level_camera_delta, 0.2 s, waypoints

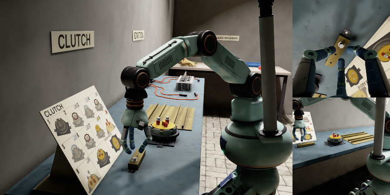R -31 413 935, 0 100 1, -97 0 25, 30, tips 0 -23 147, 20 11 147, -19 12 147. Base. Camera 476, 1 24 97, 100 -3 0

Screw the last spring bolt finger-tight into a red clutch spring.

R500505498499496500501t500500500i500500500m500499499 B500500500
